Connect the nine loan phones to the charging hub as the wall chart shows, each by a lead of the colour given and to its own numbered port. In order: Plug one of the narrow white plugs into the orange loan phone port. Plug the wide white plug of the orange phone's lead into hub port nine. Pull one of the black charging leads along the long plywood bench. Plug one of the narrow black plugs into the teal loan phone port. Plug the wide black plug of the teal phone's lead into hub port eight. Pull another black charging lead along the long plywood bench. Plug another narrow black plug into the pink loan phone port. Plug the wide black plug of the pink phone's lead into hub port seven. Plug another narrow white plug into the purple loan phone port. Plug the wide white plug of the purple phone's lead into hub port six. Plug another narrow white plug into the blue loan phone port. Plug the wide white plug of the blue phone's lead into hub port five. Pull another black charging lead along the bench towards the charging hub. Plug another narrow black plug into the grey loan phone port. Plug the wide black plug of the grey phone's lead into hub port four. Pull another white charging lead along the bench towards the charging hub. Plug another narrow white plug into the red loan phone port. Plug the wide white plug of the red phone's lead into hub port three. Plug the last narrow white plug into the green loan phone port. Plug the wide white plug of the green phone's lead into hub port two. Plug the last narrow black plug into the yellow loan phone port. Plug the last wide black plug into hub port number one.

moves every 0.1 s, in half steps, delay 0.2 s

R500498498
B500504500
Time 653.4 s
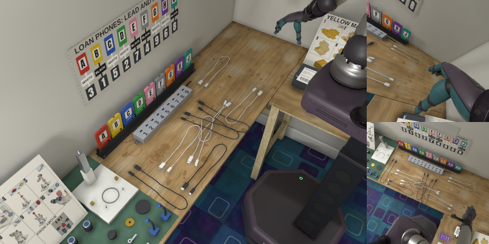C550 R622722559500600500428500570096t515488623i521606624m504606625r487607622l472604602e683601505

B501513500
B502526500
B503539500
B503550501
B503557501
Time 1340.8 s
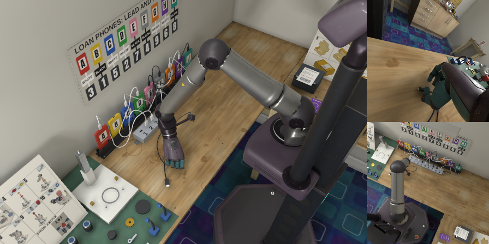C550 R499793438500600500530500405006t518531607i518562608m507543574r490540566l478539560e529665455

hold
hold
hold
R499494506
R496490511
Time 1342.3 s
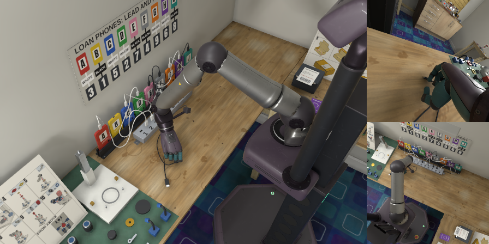C550 R496793446500600500537500407006t518531607i518562608m507543574r490540566l478539560e527667454

R498500509
R496500511
R496502511
R496504511
R498506509
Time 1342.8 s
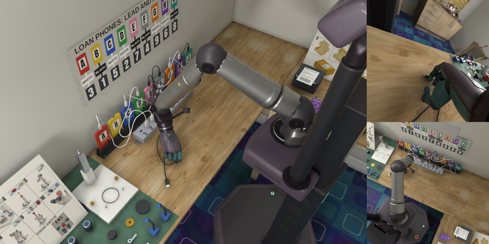C550 R496794447500600500537500407006t518531607i518562608m507543574r490540566l478539560e527669454

R500506508
hold
R500502502
hold
R502502500
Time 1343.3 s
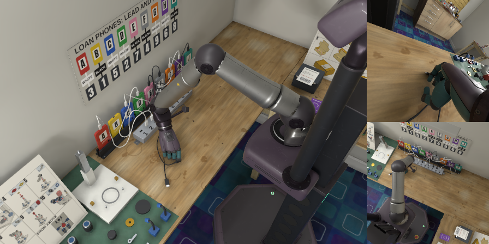C550 R495795449500600500537500407006t518531607i518562608m507543574r490540566l478539560e526670455

hold
hold
R502496500t500497500i499505500
R502492500
R502484500i499505500
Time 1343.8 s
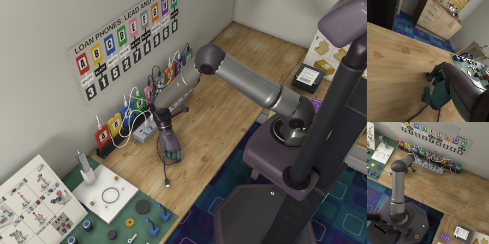C550 R495795449500600500537500407006t518531607i518562608m507543574r490540566l478539560e526670455

R504480497i500501500
R506482489500498500500i500499500
R510486478500496500500
R512490467500494500500
R514492465500494500500
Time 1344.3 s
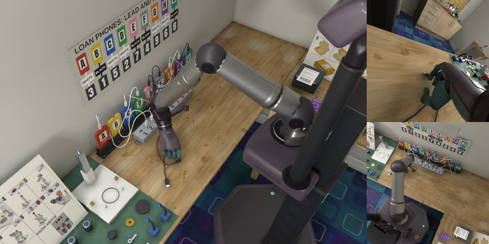C550 R495792449500600500537500407011t518529607i517567608m507543574r490540566l478539560e527668454

R513492463500494500500
R514492465500494500500
R511492473
hold
R505498495
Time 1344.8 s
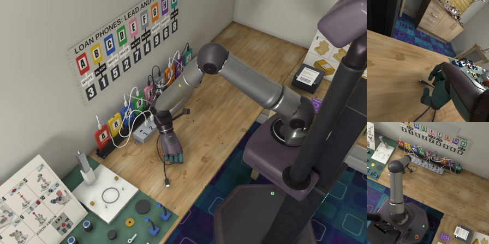C550 R497791442500600500541500409011t518528607i517566608m507543574r490540566l478539560e528666451

hold
hold
R504512499500496500500
R506522499500492500500
R506528499e483524487
R504526499e485522485
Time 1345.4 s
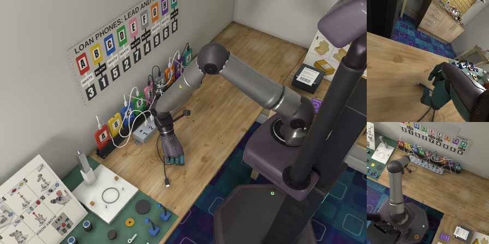C550 R498791440500600500542500409011t518528607i517566608m507543574r490540566l478539560e528665450

R502520500e487518486
R502514500e491514494
R502508500
hold
hold
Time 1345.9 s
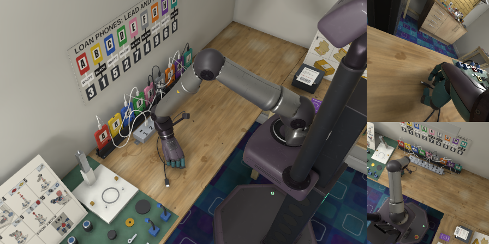C550 R498796440501600500545500410011t518528607i517566608m507543574r490540566l478539560e525670447

hold
Rt500505500i501495500
hold
Ri501495500
Ri500495500
Rt500501500i500495500
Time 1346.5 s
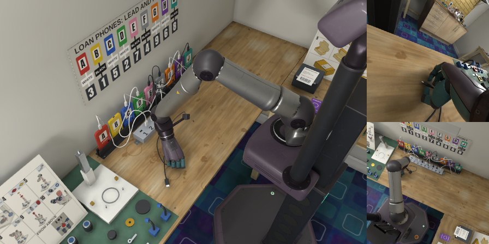C550 R498796440501600500545500411006t518532607i518562608m507543574r490540566l478539560e525670447

Rt500502500i500495500
Rt500503500i501495500
Rt500503500i501495500
Rt500499499i500499499
Rt500501498i500498498m500500499r500500499l501500499
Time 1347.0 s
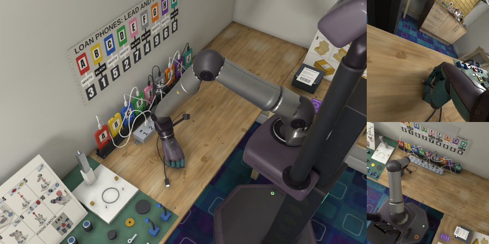C550 R498796440501600500545500411000t518535607i519556608m507543574r490540566l478539560e525670447

Rt501504497i501496497m500500497r500500497l501500497
hold
Ri501496498m500500497r500500497l501500497
Rt500504499i500495498m500500497r500500497l501500497
Rm500500497r500500497
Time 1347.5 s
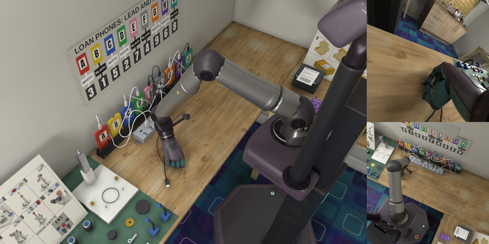C550 R498796440501600500545500411000t518536605i519554608m507543572r490540564l479539558e525670447

Rm500500497r500500497l500500498
Rm500500497r500500497l500500498
hold
Rm500500497r500501498l500501498
R502496502
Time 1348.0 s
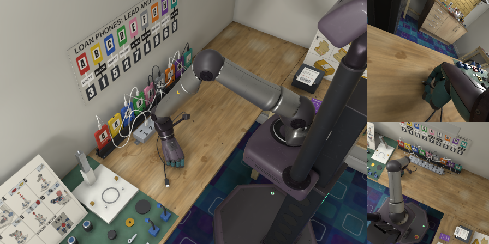C550 R498796440501600500545500411000t518536606i519554608m507543567r491540559l479539554e525670447

R502492502
R506490501500508502500m500501498r499501499l500501499
R514488499500522502500
R520488496500536500500
R522490496500542500500m500501499r500501499l500501499
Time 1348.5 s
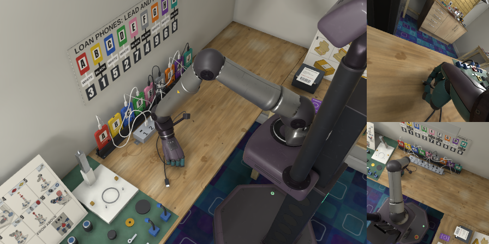C550 R498796440500600500543500410000t518536606i519554608m507544564r490541557l479541552e525669447

R522492496500546500500
R520494496500546500500
R517496495500546500500
R517498493500546500500
R515498493500546502500
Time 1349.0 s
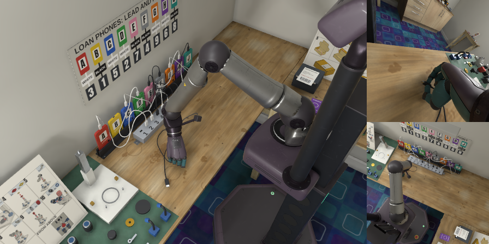C550 R502794439501600500514500401000t517536606i519554608m507545562r490542556l478542551e529664450

R517498491500546502500
R514498489498546502500
R514500489498548500500
R514500487498546500500
R516500487500546500500
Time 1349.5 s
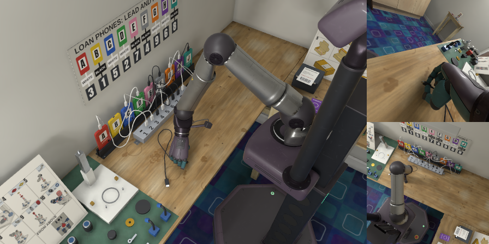C550 R505794437500600500482500402000t517536606i519554608m507545562r490542556l478542551e532660454

R519500484500546500500e522488532
R522502486500546500500
R523502483500546500500
R527502481500546500500
R525504483502540500500
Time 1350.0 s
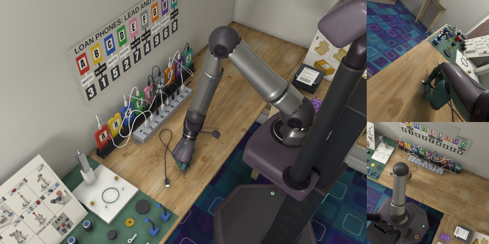C550 R507795434500600499451500413000t517536606i519554608m507545562r490542556l478542551e536657460

R519508490
R509508496
hold
hold
hold
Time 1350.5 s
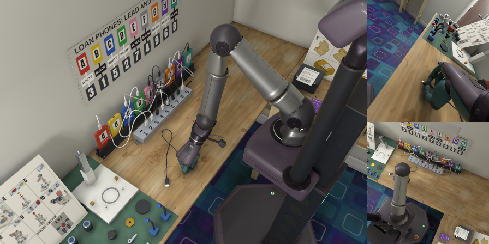C550 R511796432500600500434500425000t517536606i519554608m507545562r490542556l478542551e537657462

Rt501504499i501495496r500501499
hold
Rt501503499i501496497r500501500
Rt500501500i500499500r500500501
Rt500499500i500501501
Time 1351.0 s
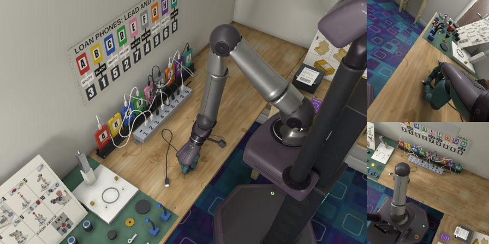C550 R511796432500600500434500425000t518535606i519553608m507545562r490543556l478542551e537658462

Rt500496501i500503500r500499500
Rt500495501i500505500
Rt499491500i498512499m500499505r500498504l500498504
Rt500495500i499510499m500498507r500499504l500499503
Rt500499499i499506499m500499508l501498505
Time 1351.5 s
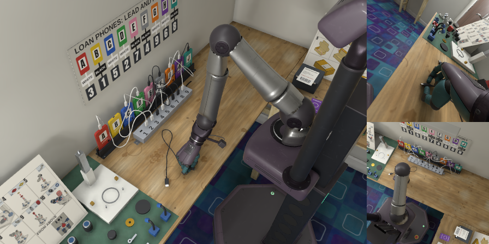C550 R511796432500600500434500425005t518531607i519558608m507545563r490542556l478542551e537658462

Ri500501500m499500506r500499505l500499503
Rm499500505r500499505
Rl500500502
Rr500500502
Rl501500502
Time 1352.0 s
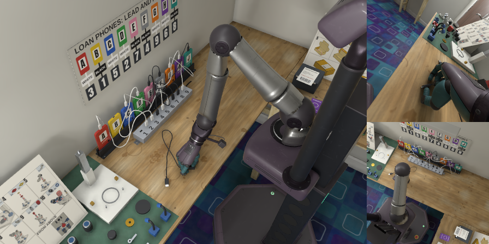C550 R511796432500600500434500425011t517528606i518566608m506543573r490540564l478539556e537658462

Rr500500501
Rl500500502
R502496502t500501500i500499500l500500501
R504490501t500503499i500496499m500500498r500500499l500500499
R505482503t500501500i500499500m500500501r499500500l501500500
R504474501t500503499i500497499m500500499r500500499l500500499
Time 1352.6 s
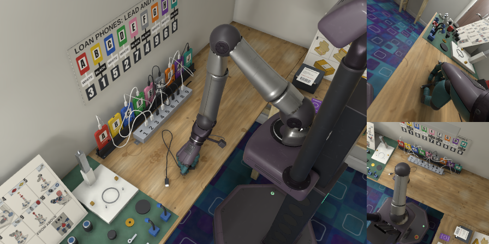C550 R511796432500600500434500425010t518529606i518566608m506543574r490540566l478539559e537657462

R502474500500494500500t500499500i500499500m500500501r500500501l500500501
R502478498500480500500t500502500i500497499m500500499r500501499l500500499
R500484498500468500500t500501501i500499501m500500501r500500501l500500501
R500488500500460500500t500501500i500498500r500501500
R502490502500458500500t500499500i500500501r500500501
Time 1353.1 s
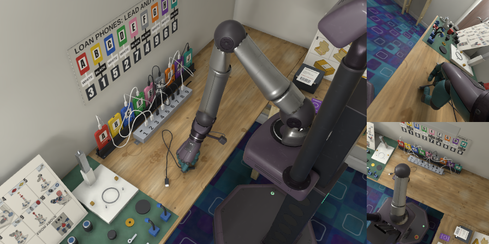C550 R511792432500600500438500421006t518531606i518563607m506543573r490540565l478539558e541654462

R504490501500456500500t500500501m500501501
R504488501500456500500t500500501
R504488501500456500500
R504490501500464500500
hold
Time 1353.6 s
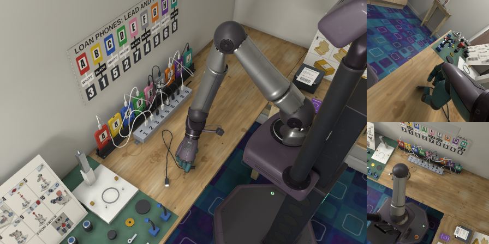C550 R511790432500600500464500407006t517532607i518563608m506543574r490540566l478539559e540653460

hold
hold
hold
hold
R504504497500490500500t500502499i500498499
R503508493500482500500t501504498i501495498m500500498r500500498l501500499
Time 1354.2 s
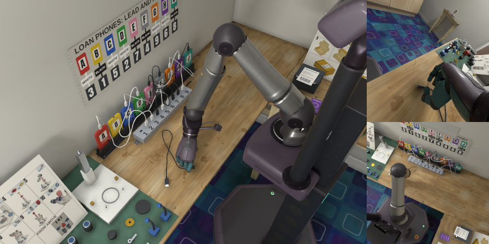C550 R511789432500600500477500403006t517532607i518563608m506544574r490540566l478539559e539653457

R502510491500474500500t500502499i500498499m501500500r500500499l501500500
R502512489500472500500t500503498i500496498m500500498r500500498l500500499
R504512489500472500500t500499501i500501501m500500501r500500501l500500501
R504512491500472500500i500501501
R505512493
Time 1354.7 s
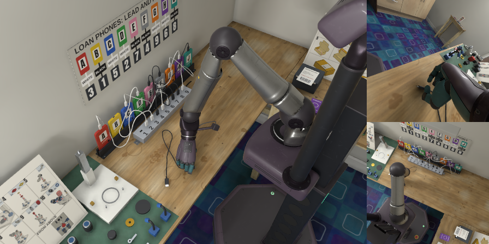C550 R511791431500600500490500400001t518535605i518559607m506543573r490540565l479539559e537655455

R504510497
R502510500500496500500
R503508504
R502506508
R502504510
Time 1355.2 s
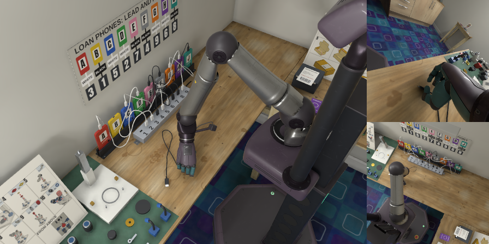C550 R512793430500600500501500400003t518534606i518560608m506543574r490540566l479539560e534658453

R502504512
R502504512
R502506512
R502508512t500498502
R502508510
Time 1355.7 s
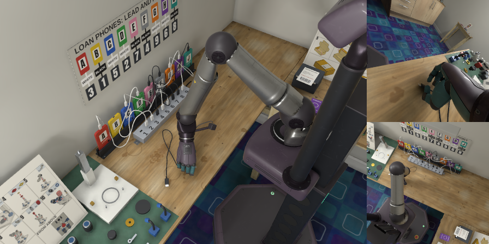C550 R511794432500600500501500400002t518534605i518560608m506543574r490540566l479539560e534658454

R502506508
hold
R503502504
hold
Rt499498501
hold
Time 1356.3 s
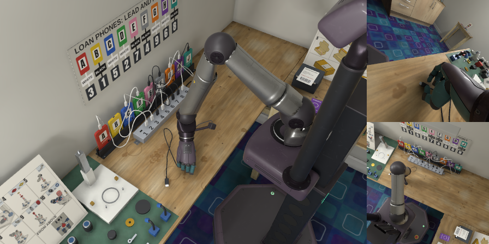C550 R511795433500600500501500400002t518534606i518560608m506543574r490540566l479539560e533660455

hold
R502502502
R501502504t500497502
hold
hold
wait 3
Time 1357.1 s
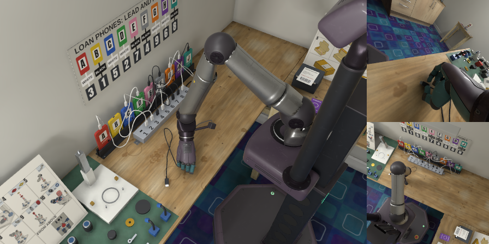C550 R511795434500600500501500400003t517534606i518560608m506543574r490540566l479539560e533660455

hold
hold
hold
Rt501502499
hold
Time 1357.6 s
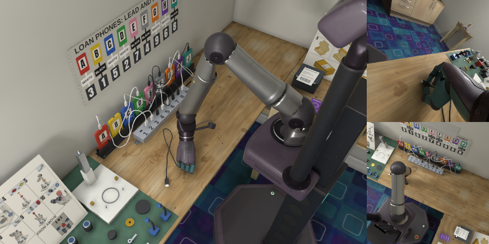C550 R511796434500600500501500400005t517531608i518560608m506543574r490540566l479539560e533660455

hold
hold
R502492500
R502486500
R502480500
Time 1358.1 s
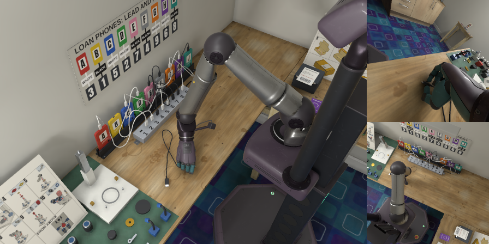C550 R511796434500600500501500400003t518533607i518560608m506543574r490540566l479539560e533660456

R504478501
hold
R502490502
hold
hold
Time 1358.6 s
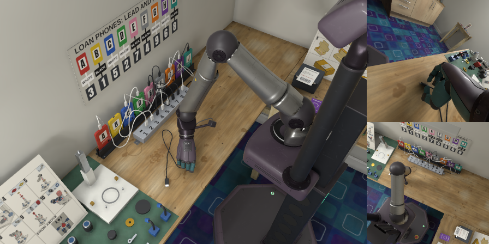C550 R512792434500600500501500400003t518533607i518560608m506543574r490540566l479539560e534658455

hold
R503496495t500501500
R503494493t500502499i500497499r500500499l500500499
R503494493t500502500i500498500r499500500l500499500
Rt500502499i500497499r500500499l500500499
Rt500499500i500500501r500500501l501500500
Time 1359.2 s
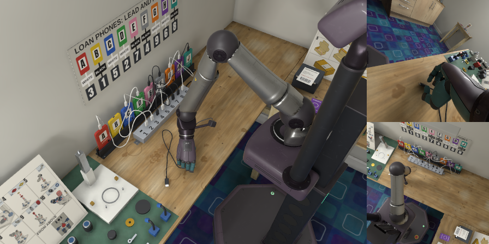C550 R511792434500600500501500400002t518534606i518559608m506543574r490540566l479539559e535657454

Rt499500500
Ri500501500
R502498500
R503500495500496500500
R504504487500486500500
R503508485500482500500
R502512489
R502510498
